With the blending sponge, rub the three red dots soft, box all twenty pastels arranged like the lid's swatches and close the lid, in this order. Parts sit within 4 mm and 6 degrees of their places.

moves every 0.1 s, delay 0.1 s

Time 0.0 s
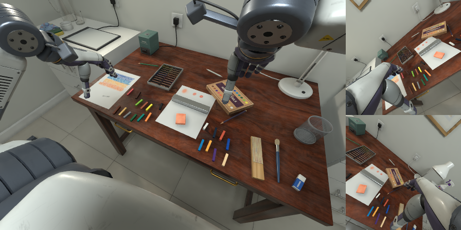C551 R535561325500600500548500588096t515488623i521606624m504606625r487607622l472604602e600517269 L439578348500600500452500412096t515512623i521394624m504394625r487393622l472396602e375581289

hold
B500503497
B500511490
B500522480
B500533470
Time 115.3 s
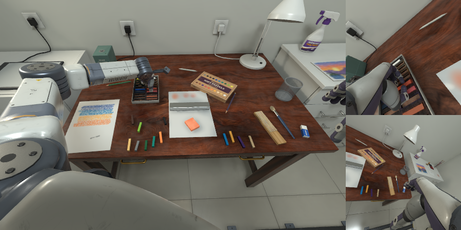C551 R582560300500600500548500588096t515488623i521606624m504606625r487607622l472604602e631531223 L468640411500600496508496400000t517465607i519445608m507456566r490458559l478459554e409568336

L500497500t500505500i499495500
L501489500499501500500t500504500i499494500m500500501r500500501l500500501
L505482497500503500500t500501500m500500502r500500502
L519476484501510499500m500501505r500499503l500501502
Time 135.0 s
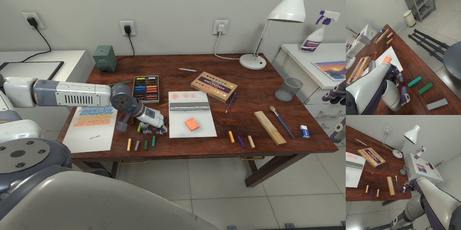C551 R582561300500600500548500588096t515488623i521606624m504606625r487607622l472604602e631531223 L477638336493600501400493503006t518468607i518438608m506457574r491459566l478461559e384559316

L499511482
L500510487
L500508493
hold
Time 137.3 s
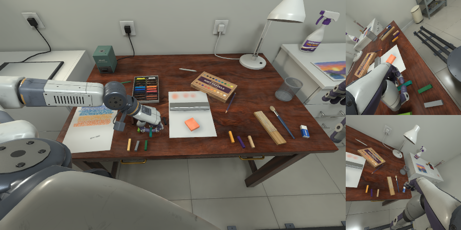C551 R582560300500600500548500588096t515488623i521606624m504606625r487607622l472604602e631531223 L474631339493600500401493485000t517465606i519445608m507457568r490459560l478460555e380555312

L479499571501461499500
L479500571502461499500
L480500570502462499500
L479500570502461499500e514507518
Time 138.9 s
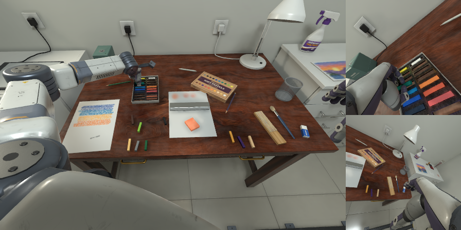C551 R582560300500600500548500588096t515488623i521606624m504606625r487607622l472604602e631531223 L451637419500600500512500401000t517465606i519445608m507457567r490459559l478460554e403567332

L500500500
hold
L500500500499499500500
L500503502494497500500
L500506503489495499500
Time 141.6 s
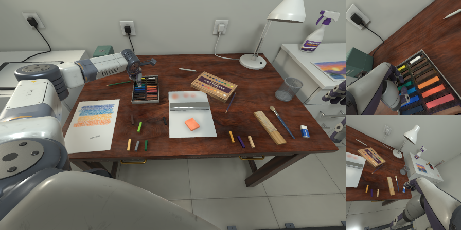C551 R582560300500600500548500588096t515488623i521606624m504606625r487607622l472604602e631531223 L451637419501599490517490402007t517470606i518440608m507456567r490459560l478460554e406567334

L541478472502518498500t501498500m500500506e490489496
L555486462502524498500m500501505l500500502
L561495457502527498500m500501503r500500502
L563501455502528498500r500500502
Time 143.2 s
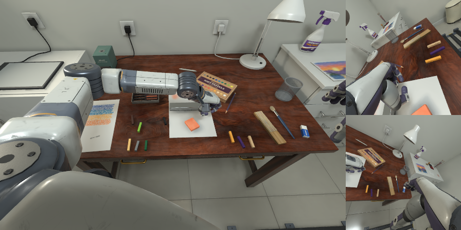C551 R582561300500600500548500588096t515488623i521606624m504606625r487607622l472604602e631531223 L541631357507600500406506466005t518468606i518438608m507457574r490460566l479461559e433573344

L544506469502519497500
L530511479502513498500
L518514488501508499500
L508512495
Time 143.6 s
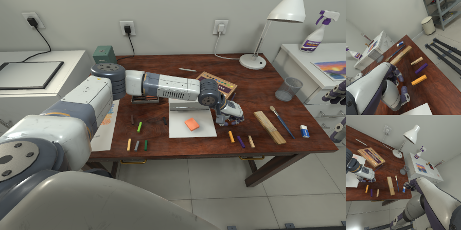C551 R582561300500600500548500588096t515488623i521606624m504606625r487607622l472604602e631531223 L559633344510600501401510493005t518468606i518438608m507457574r490460566l479461559e449575345

L502507498
hold
hold
L500500501
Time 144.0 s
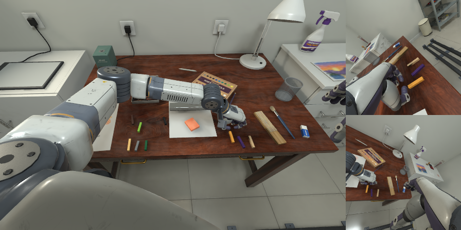C551 R582560300500600500548500588096t515488623i521606624m504606625r487607622l472604602e631531223 L562637342510599501401510497005t518468606i518438608m507457574r490460566l479461559e452577345

hold
hold
L500504493500501500500
L500508487
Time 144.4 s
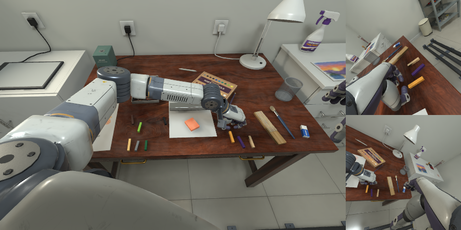C551 R582560300500600500548500588096t515488623i521606624m504606625r487607622l472604602e631531223 L562637343510599501401510496005t518468606i518438608m507457574r490460566l479461559e452577345

L501511482
L501511484
L500511488
L500508494
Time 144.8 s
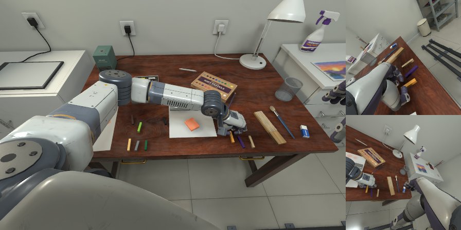C551 R582560300500600500548500588096t515488623i521606624m504606625r487607622l472604602e631531223 L562641336510599501401510497005t518468606i518438608m507457574r490460566l479461559e452581343

hold
hold
hold
Lt500496500i501505500
hold
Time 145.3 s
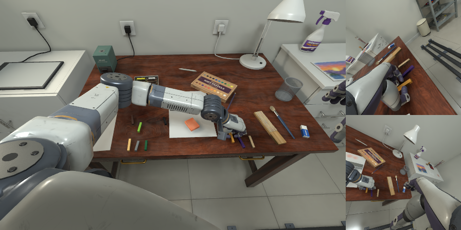C551 R582560300500600500548500588096t515488623i521606624m504606625r487607622l472604602e631531223 L562643335510599501401510497005t518468606i518438608m507457574r490460566l479461559e453581343

Li501505500
Lt499498500i500505500
Li500505500
Lt500502499i500501499
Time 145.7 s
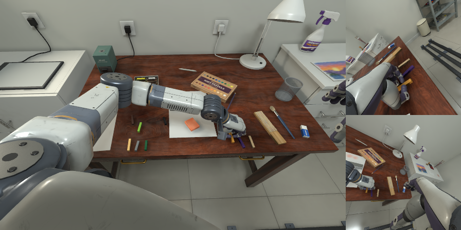C551 R582560300500600500548500588096t515488623i521606624m504606625r487607622l472604602e631531223 L562643335510599501401510497000t518464607i519443608m507457574r490460566l479461559e453581343

L500500500t501499498i501502497m500500497r500500497l500500498
L500491500
L497480502500499500500t500496499i500503499m500500497r500500497l500500497
L486470513500493500500m500500497r500500497
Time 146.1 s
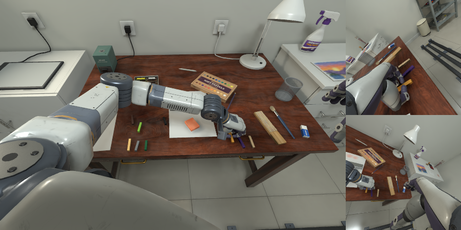C551 R582561300500600500548500588096t515488623i521606624m504606625r487607622l472604602e631531223 L562642335510599501401510497000t518465606i519445607m507457572r490460564l479461558e452581343

L471468526499486501500m500500497r500500497l501499498e469482505
L457477539498478501500m500500497l500499498e458486501
L448489546498474501500r500499498l500499498e453492496
L444498550498472501500e453496492
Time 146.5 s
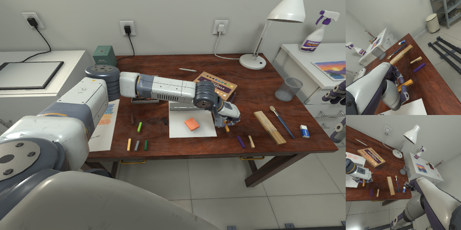C551 R582561300500600500548500588096t515488623i521606624m504606625r487607622l472604602e631531223 L549630347509600501404509475000t518465607i519445608m507457568r490460561l479460555e437575344

L444500551499472502500m500499499e457495491
L445501550499472502500e462495490
L445500551499472502500e466494490
L445500550498472501500e471493490
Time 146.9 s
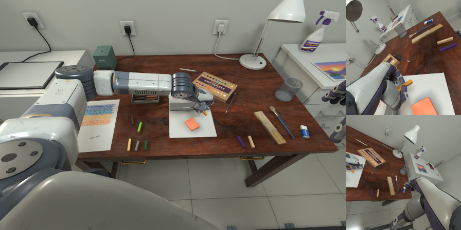C551 R582561300500600500548500588096t515488623i521606624m504606625r487607622l472604602e631531223 L529630365507600503418507444000t518465607i519445608m507456567r490459560l478459554e424573341

L445500550498472502500e475493491
L444500550499471502500e480494492
L445500550499472502500e483494493
L445500550499472501500e488494495
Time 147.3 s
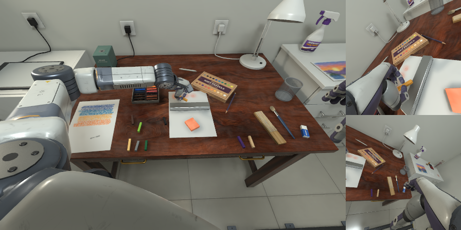C551 R582560300500600500548500588096t515488623i521606624m504606625r487607622l472604602e631531223 L504629388504600502450504413000t518465607i519445608m507456567r490459560l478459554e411570337

L446500551499472501500
L446500550499473502500
L448501547499474502500
L455505541499477502500
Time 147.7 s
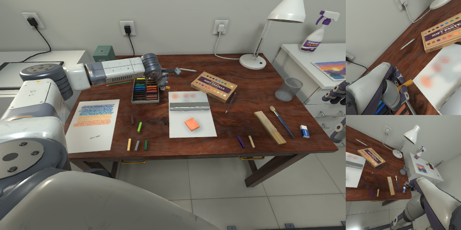C551 R582560300500600500548500588096t515488623i521606624m504606625r487607622l472604602e631531223 L481629408502600501487501401000t518465607i519445608m507456567r490459560l478459554e409569336

L463510534499481501500
L475516524500487501500
L487518513500493501500e508504503
L496515504500497501500
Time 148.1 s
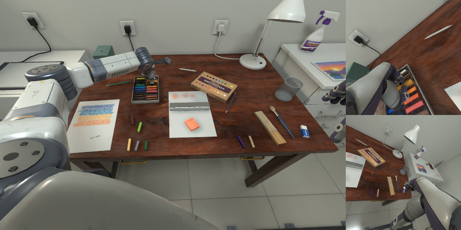C551 R582561300500600500548500588096t515488623i521606624m504606625r487607622l472604602e631531223 L468633420501600500510500400000t518465607i519445608m507456567r490459560l478459554e412570337

L499507501
L501503499
hold
hold
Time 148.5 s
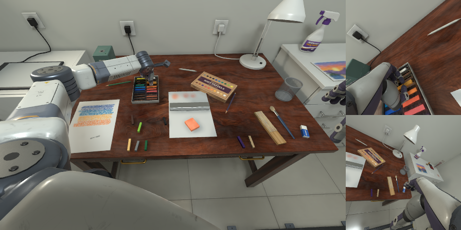C551 R582561300500600500548500588096t515488623i521606624m504606625r487607622l472604602e631531223 L467637421500600500512500401000t518465607i519445608m507456567r490459560l478459554e413571337

hold
L500504500501501500500
L500507501502502500500
L499508501502502500500
L500505501
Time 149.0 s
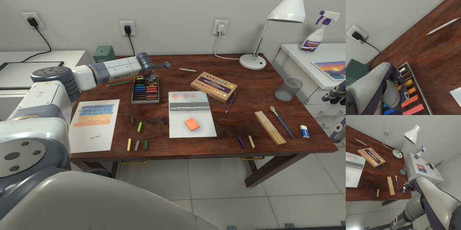C551 R582561300500600500548500588096t515488623i521606624m504606625r487607622l472604602e631531223 L467638421500600501511501401000t518465607i519445608m507456567r490459560l478459554e413572337

L501503500
L502502498
L501501499
L500501501
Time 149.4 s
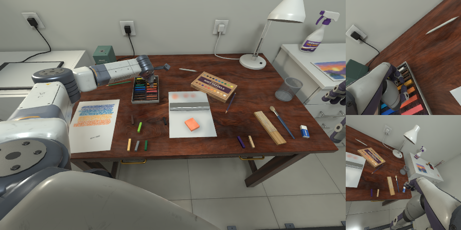C551 R582561300500600500548500588096t515488623i521606624m504606625r487607622l472604602e631531223 L467640421500600502510502401000t517465607i519445608m507456567r490459560l478459554e413573337

L498501502
L498501500
hold
L500501499
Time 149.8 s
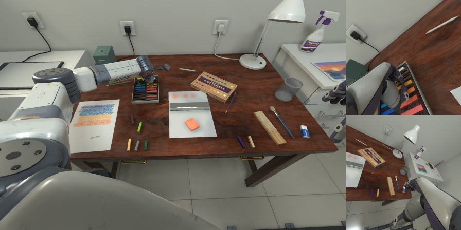C551 R582561300500600500548500588096t515488623i521606624m504606625r487607622l472604602e631531223 L467640421500600502510502401000t517465607i519445608m507456567r490459560l478459554e413573337

hold
hold
L501498500
L501496500
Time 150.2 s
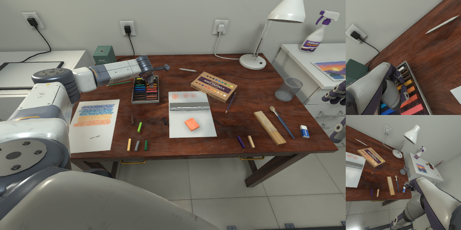C551 R582561300500600500548500588096t515488623i521606624m504606625r487607622l472604602e631531223 L467641421500600502510502401000t517465607i519445608m507456567r490459560l478459554e413573337

L500494500
L499494500
L500495499
L500496499
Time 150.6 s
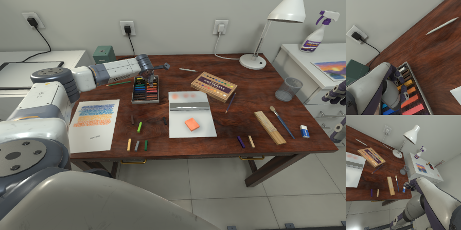C551 R582561300500600500548500588096t515488623i521606624m504606625r487607622l472604602e631531223 L467639421500600502510502401000t517465607i519445608m507456567r490459560l478459554e413572337

hold
hold
hold
L500501501499499500500
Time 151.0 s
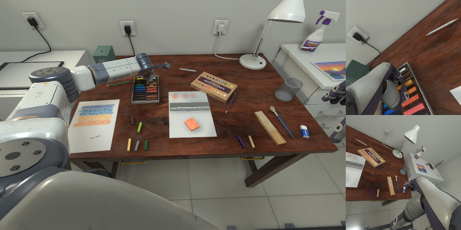C551 R582561300500600500548500588096t515488623i521606624m504606625r487607622l472604602e631531223 L467638421500600502510502401000t517465607i519445608m507456567r490459560l478459554e412572337

L500503502498498500500
L500504501
L500504500
L499503501
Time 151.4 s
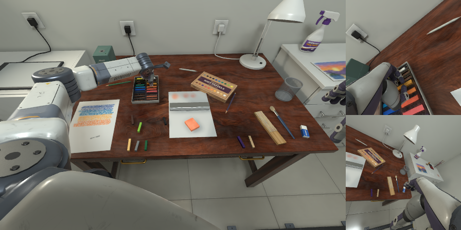C551 R582561300500600500548500588096t515488623i521606624m504606625r487607622l472604602e631531223 L467639421500600500512500401000t517465607i519445608m507456567r490459560l478459554e414572337

L499503502
L499502500
L499502498
L501501499
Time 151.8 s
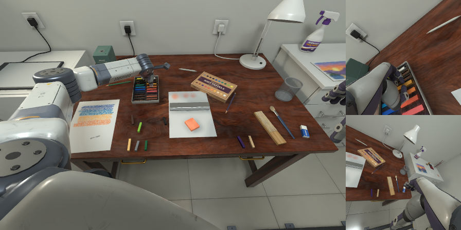C551 R582561300500600500548500588096t515488623i521606624m504606625r487607622l472604602e631531223 L467640421500600500512500401000t517465607i519445608m507456567r490459560l478459554e414573337

L503501501
L503501501
L500501501
L498501500
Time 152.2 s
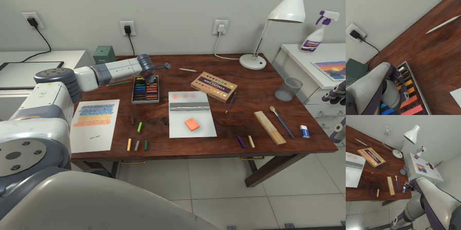C551 R582561300500600500548500588096t515488623i521606624m504606625r487607622l472604602e631531223 L467640421500600500512500401000t517465607i519445608m507456567r490459560l478459554e414573337

hold
hold
hold
L500499500t501498499i500501500
L500498500t501500500i500501500
